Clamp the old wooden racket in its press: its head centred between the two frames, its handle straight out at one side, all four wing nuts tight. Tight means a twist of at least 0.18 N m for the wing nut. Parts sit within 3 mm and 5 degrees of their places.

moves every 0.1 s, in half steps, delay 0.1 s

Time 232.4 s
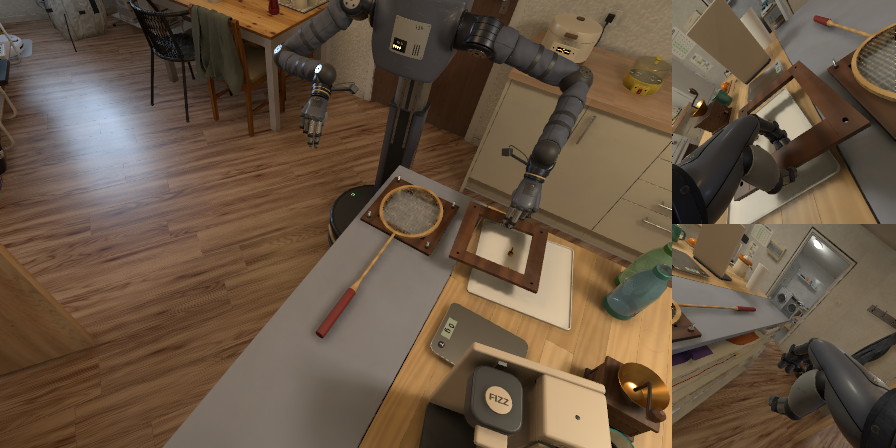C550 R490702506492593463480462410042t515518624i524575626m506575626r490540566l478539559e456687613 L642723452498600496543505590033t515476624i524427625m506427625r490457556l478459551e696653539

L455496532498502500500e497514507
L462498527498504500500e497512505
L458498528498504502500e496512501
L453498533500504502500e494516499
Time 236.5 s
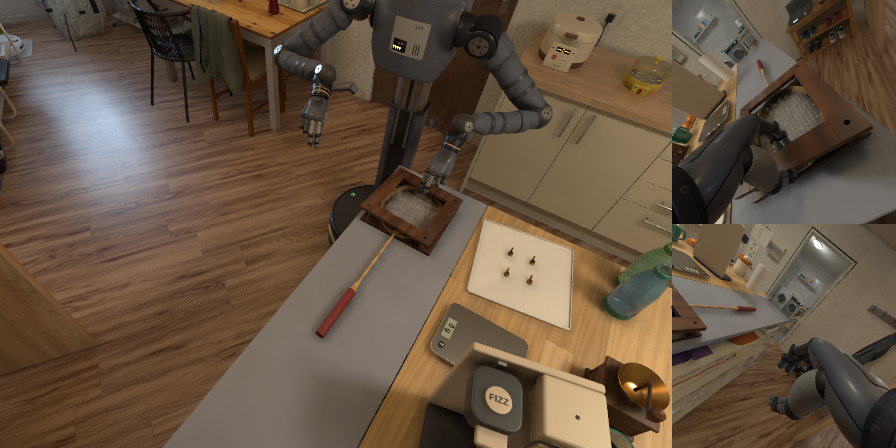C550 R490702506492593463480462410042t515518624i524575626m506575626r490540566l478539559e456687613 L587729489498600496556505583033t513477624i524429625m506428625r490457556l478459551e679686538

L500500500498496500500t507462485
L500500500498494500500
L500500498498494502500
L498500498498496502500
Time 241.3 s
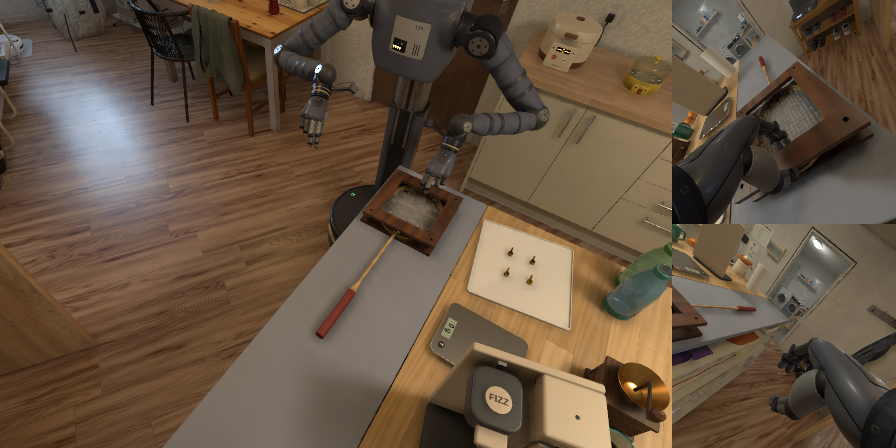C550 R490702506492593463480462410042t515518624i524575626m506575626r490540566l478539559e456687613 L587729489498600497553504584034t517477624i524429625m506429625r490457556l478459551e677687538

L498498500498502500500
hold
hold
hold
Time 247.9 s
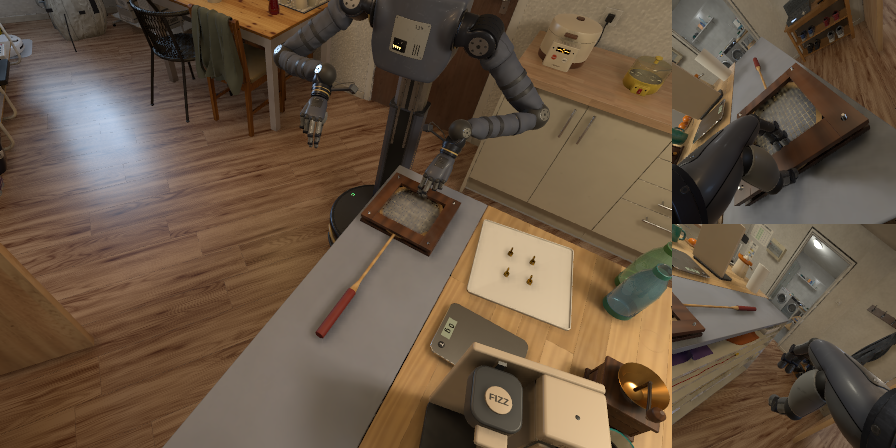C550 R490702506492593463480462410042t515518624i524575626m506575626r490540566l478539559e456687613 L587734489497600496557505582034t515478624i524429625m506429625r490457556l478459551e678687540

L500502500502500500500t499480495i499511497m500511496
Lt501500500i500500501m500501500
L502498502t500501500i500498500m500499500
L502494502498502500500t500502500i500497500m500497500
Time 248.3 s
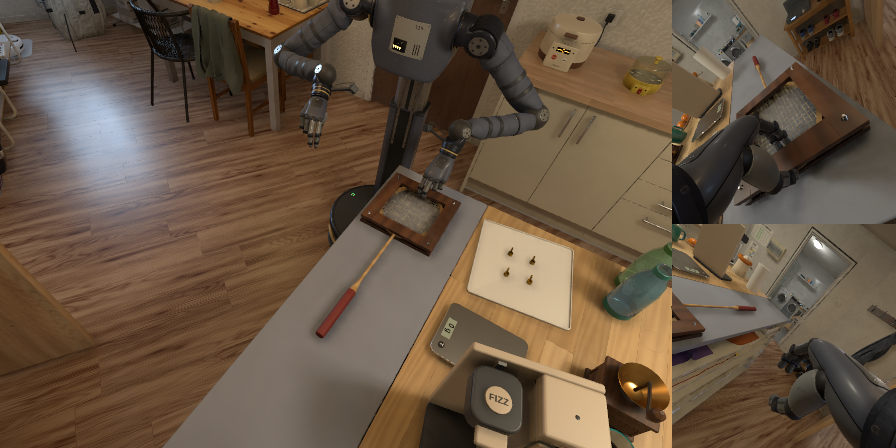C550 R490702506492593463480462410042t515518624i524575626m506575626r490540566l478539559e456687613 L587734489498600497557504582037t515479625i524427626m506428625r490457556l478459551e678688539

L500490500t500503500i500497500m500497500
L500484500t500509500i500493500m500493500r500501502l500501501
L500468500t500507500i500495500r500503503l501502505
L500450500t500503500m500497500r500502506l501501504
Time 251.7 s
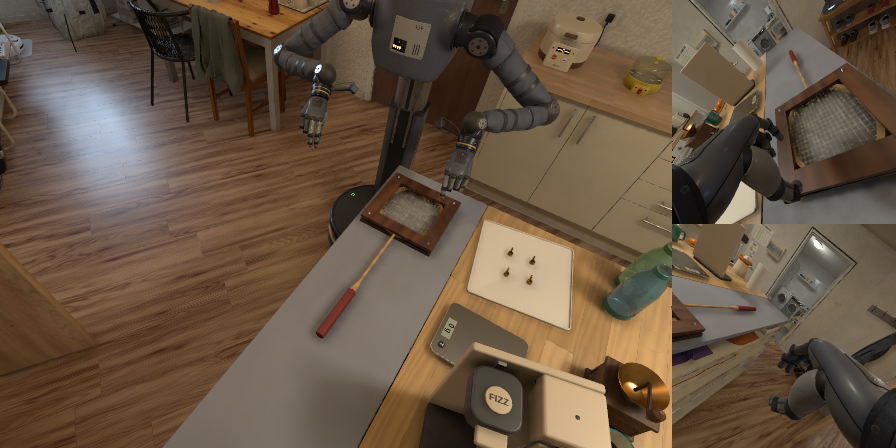C550 R490702506492593463480462410042t515518624i524575626m506575626r490540566l478539559e456687613 L599720473497599487535513593042t515493620i515415620m506457574r490460566l478461559e682681538

L564506422485462505500t501489491i501510493
L557504431487466504500t501489497i501510499e485522507
L559504429489464504500t501493499i501505500e481522497
L562504424493462505500t500493500i500505500
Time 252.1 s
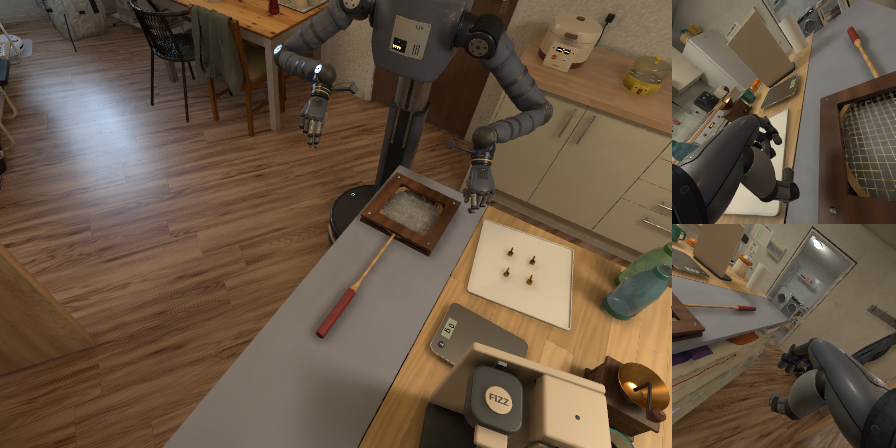C550 R490702506492593463480462410042t515518624i524575626m506575626r490540566l478539559e456687613 L614721455498597476506524597021t517479607i517429608m506457574r490460566l478461559e680686541

L562502422499464504500t500500499i501505498m500500499r500500499
L560502425505464505500t499504500i500503500m501500500r500500501
L558502427511464506500t500499500
L560502425515464505500m500500501r500500501
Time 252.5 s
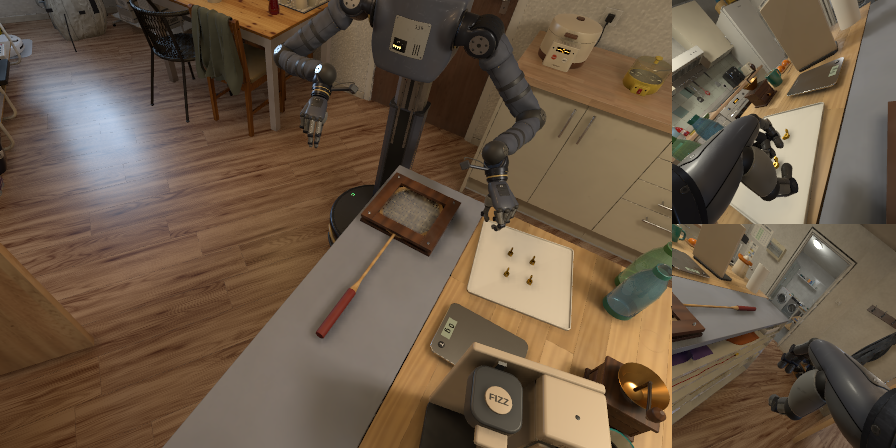C550 R490702506492593463480462410042t515518624i524575626m506575626r490540566l478539559e456687613 L628722438501597475477524594015t517476606i518435607m506457574r490460566l478461559e674690536

L566502415517462505500
L573504408519458505500t501493498i502508497m500500498r500499498l501500499e448482412
L571508408519458505500t500499500i500499500m500499500r500500499l501500501
L566514415517462505500i499498500
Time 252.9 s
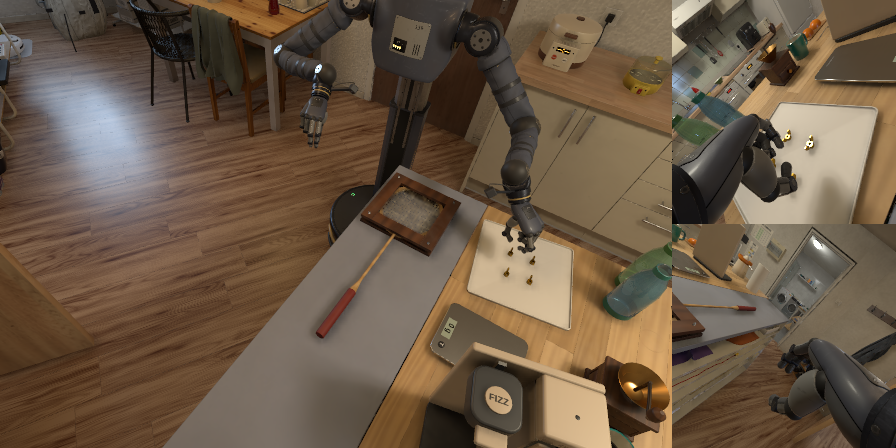C550 R490702506492593463480462410042t515518624i524575626m506575626r490540566l478539559e456687613 L643723420502599490449510586010t517472606i518436607m506457574r490460566l479461559e664689519

L551526434513468504500i499496501m500500501r500500501
L537534455506478501500
L522528476502488500500
hold
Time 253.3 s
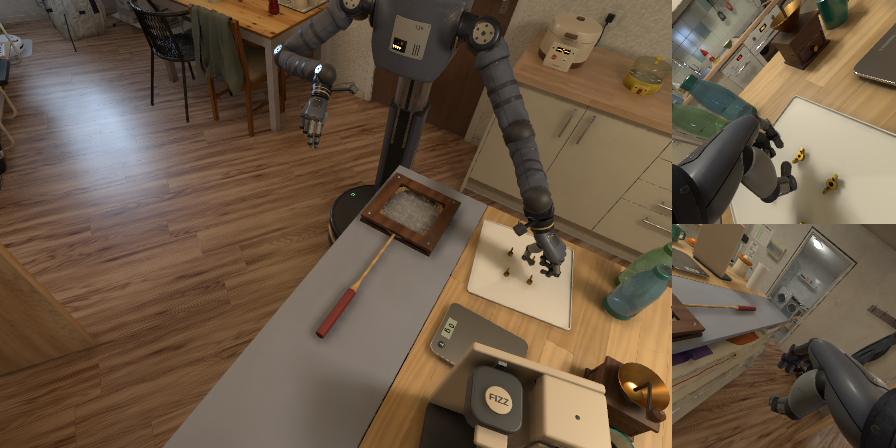C550 R490702506492593463480462410042t515518624i524575626m506575626r490540566l478539559e456687613 L654728405499600501430499572012t517472606i517434607m507456574r490460566l479461560e650682503

L502502500
L500500500498500498500
hold
hold
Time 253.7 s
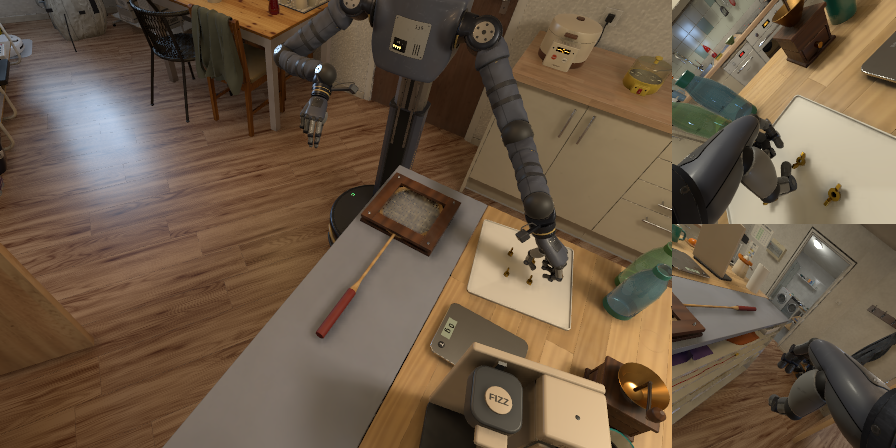C550 R490702506492593463480462410042t515518624i524575626m506575626r490540566l478539559e456687613 L655730404500600500429499570012t517472606i517434607m507456574r490460566l479461560e649682502

L498522500
L498550500498500498500
L498560500
L498550500
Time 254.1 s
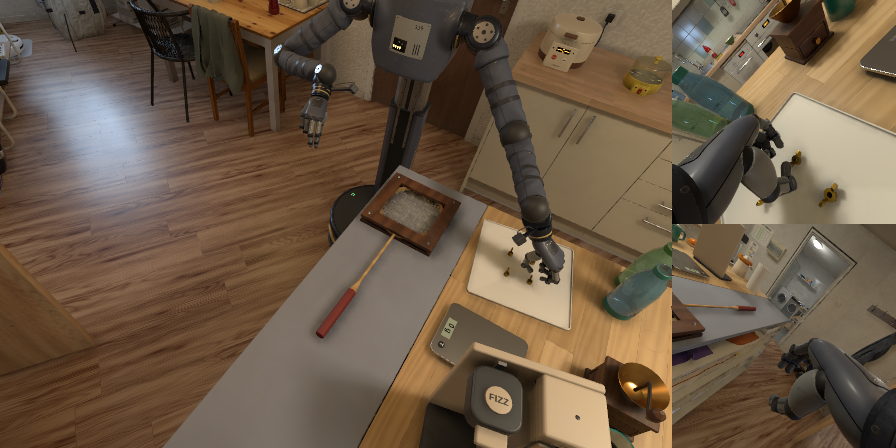C550 R490702506492593463480462410042t515518624i524575626m506575626r490540566l478539559e456687613 L655735404500600500429500570012t517472606i517434607m507456574r490460566l479461560e647683502

L498530500
L500512502
hold
hold
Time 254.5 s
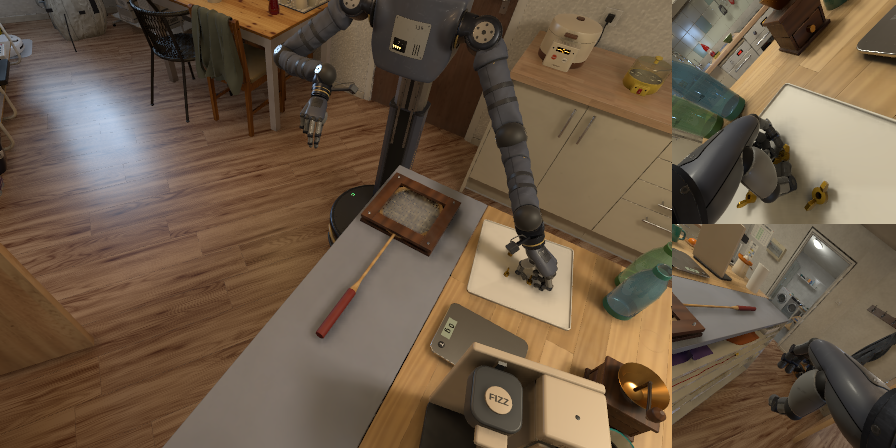C550 R490702506492593463480462410042t515518624i524575626m506575626r490540566l478539559e456687613 L655743404501600499429501570012t517472606i517434607m507456574r490460566l479461560e645684502

hold
L502502500502500502500
hold
hold
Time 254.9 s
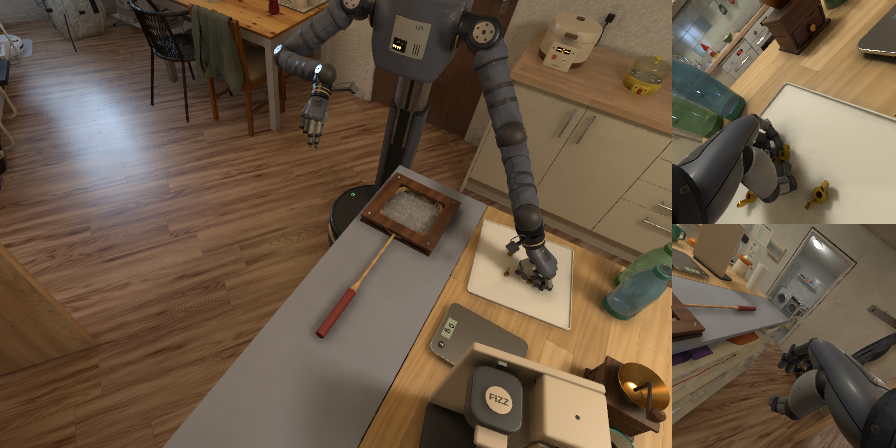C550 R490702506492593463480462410042t515518624i524575626m506575626r490540566l478539559e456687613 L655743404500600500429500570012t517472606i518434607m507456574r490460566l479461560e645684502

Lt500496500i500503501
Lt500495500i500504501
Li500504501
Li501505500
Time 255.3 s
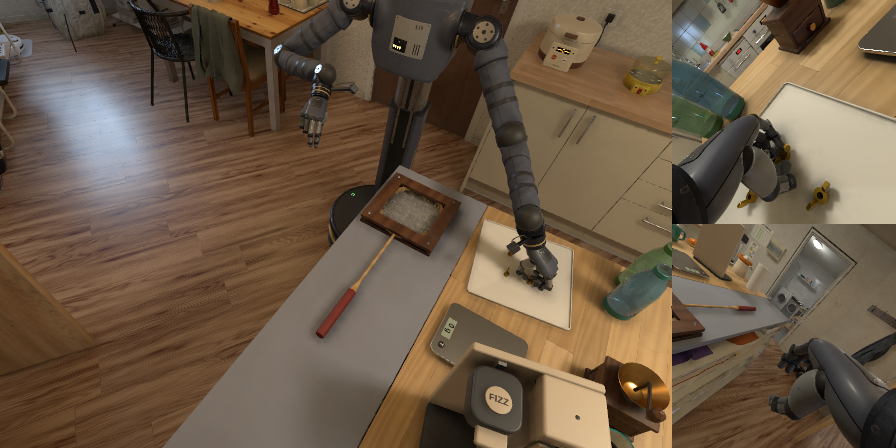C550 R490702506492593463480462410042t515518624i524575626m506575626r490540566l478539559e456687613 L655743404500600500429500570007t517469607i518437608m507457574r490460566l479461560e645684502

L498502500i501505500
Lt501498500i501505500
Lt501501499i500501499l500500499
Lt501498498i500502498m500500498r500500498l500500498
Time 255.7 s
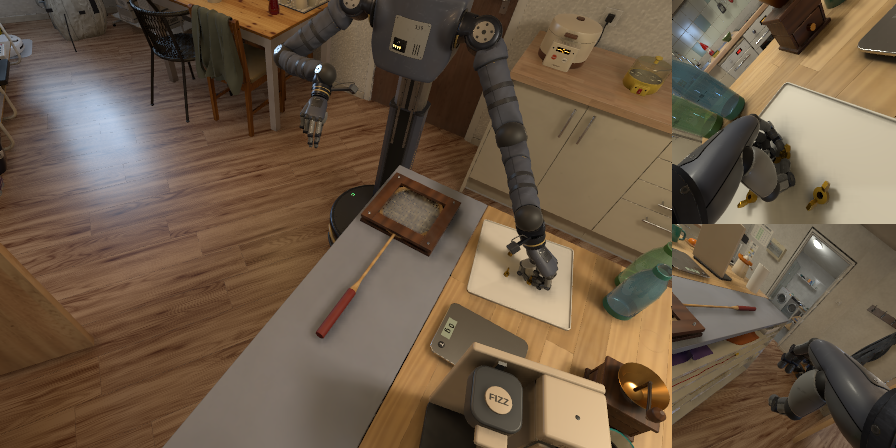C550 R490702506492593463480462410042t515518624i524575626m506575626r490540566l478539559e456687613 L655743404500600500429500570003t517467607i519441608m507457574r490460566l479461560e645684502

Lt500497498i500503498m500500497r500500497l500500497
Lm500500497
Lt500496499i501504499m500500497r500500497l501500497
Lm500500497r500500497
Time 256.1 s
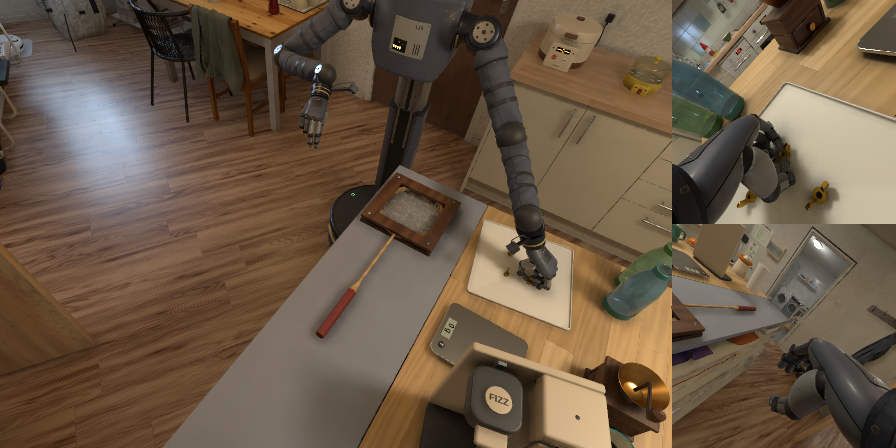C550 R490702506492593463480462410042t515518624i524575626m506575626r490540566l478539559e456687613 L655743404500600500429500570003t518467606i518441607m507456571r490460564l479460557e645684502

Li501505499m500500497l500500498
L500496500m500500497r500500497l500500498
L492474501500498500500
L485444505498494500500t500496498m500500497r499500497l500499498
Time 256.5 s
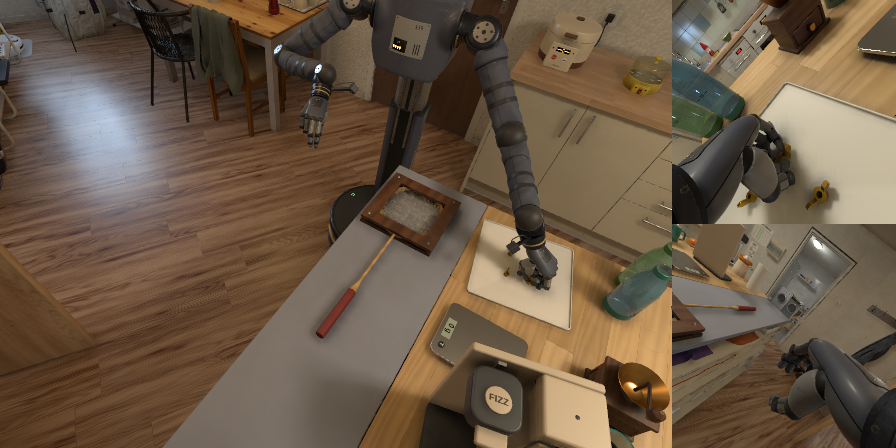C550 R490702506492593463480462410042t515518624i524575626m506575626r490540566l478539559e456687613 L655743404500600500429500570002t518467606i519442608m507456568r491460560l479460555e645684502

L471420511496488499500
L453414520492484499500m500500497r500499498l500499498
L424440530484476501500e490520514
L401476538478466502500e468534516
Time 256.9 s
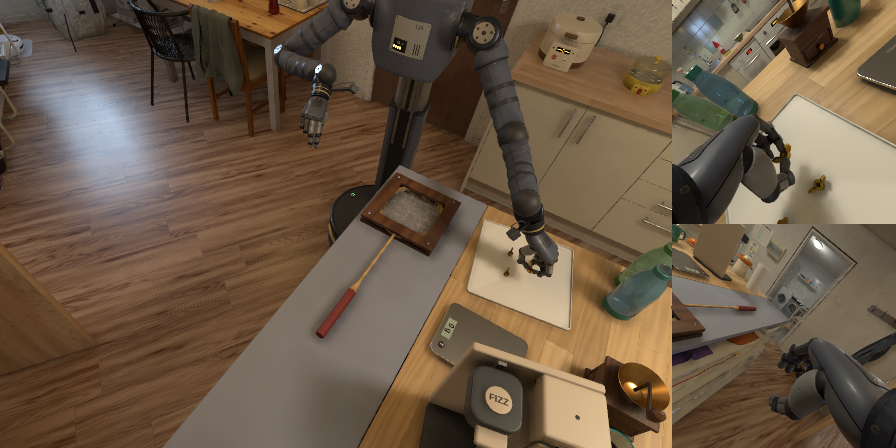C550 R490702506492593463480462410042t515518624i524575626m506575626r490540566l478539559e456687613 L648727407500600496423503564002t517466606i519442608m507456564r490460558l478459552e647685504

L399494538478466504500m500499499r499499499l500499499
L409498534483468505500
L414498533487470506500
L416500531493472507500i501505497r500498499
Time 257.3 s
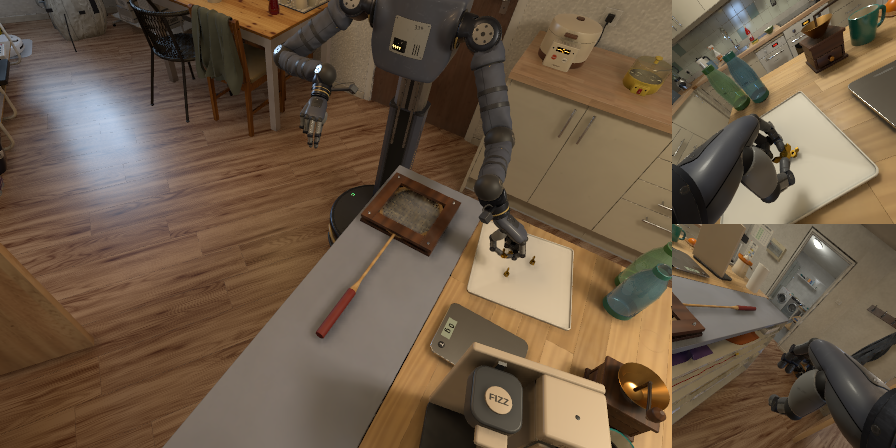C550 R490702506492593463480463410042t515518624i524575626m506575626r490540566l478539559e456687613 L628724414501598480410509542002t517466606i519442608m507456563r490459556l478458551e638692507

L420500528501474508500
L423502526507474507500
L417504527513472506500
L410506530517470505500
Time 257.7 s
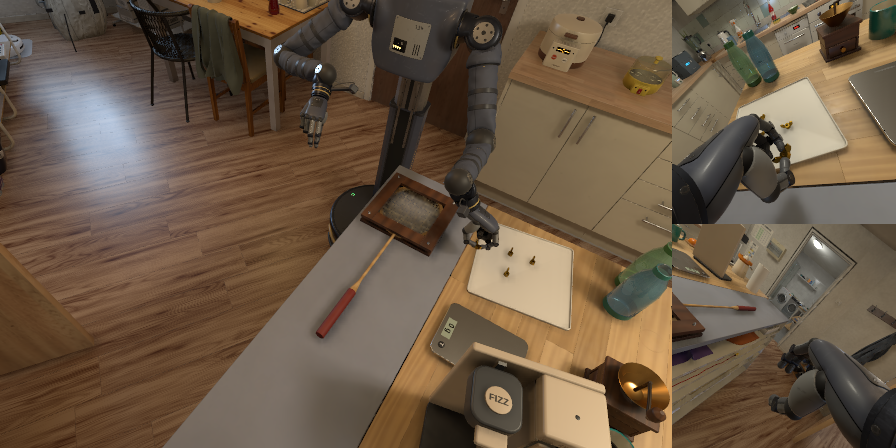C550 R490702506492593463480462410042t515518624i524575626m506575626r490540566l478539559e456687613 L610724421499598479403504522003t517466606i519442608m507455563r490457555l478458551e623694506

L402510531519466505500
L400514532521464502500
L415512527518472501500
L439508521514480500500
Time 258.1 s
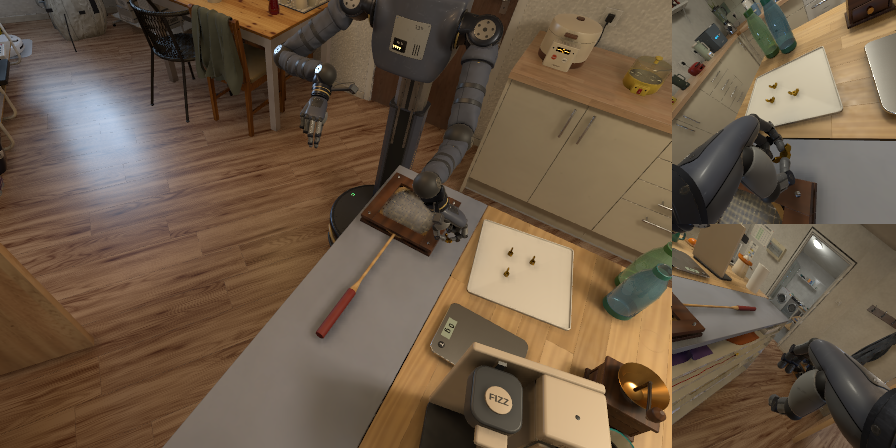C550 R490702506492593463480462410042t515518624i524575626m506575626r490540566l478539559e456687613 L589726428500600493400500497003t517466606i519442608m507455563r490457555l478458551e601687501

L470504511508490501500
hold
hold
hold
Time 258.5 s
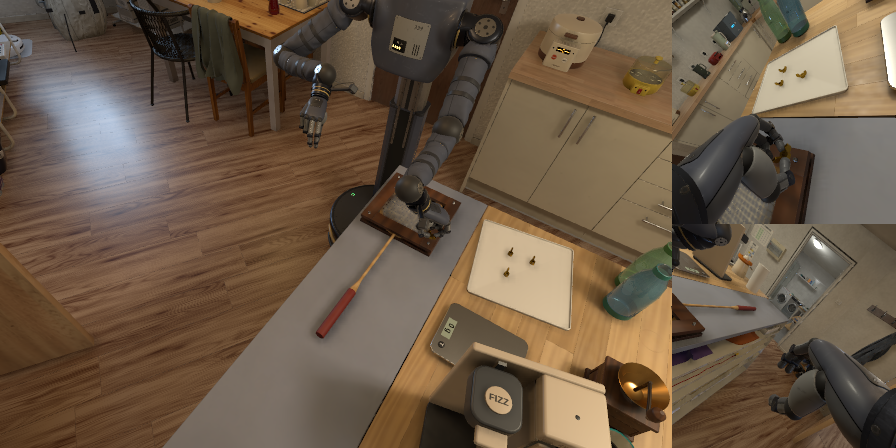C550 R490702506492593463480462410042t515518624i524575626m506575626r490540566l478539559e456687613 L580727431501600500401501488003t517466606i519442608m507455563r490457555l478458551e592680499

hold
L498500500
hold
L500502500
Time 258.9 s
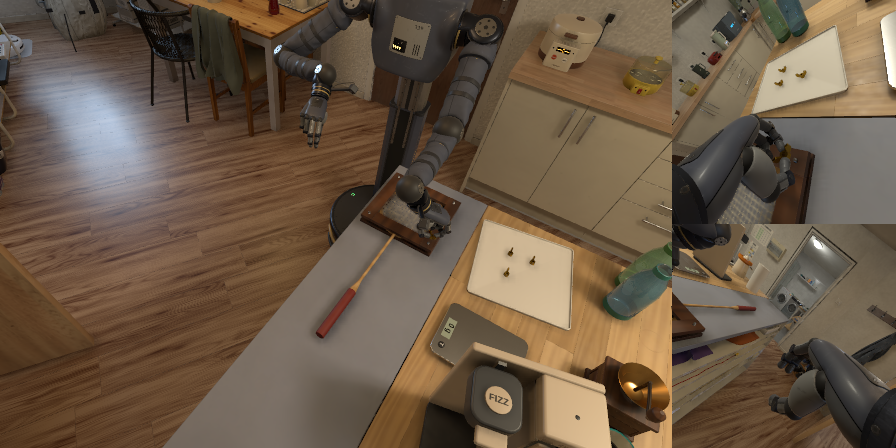C550 R490702506492593463480462410042t515518624i524575626m506575626r490540566l478539559e456687613 L580727431500600500401500488003t517466606i519442608m507455563r490457555l478458551e592680499

hold
hold
hold
L498514502500498500500
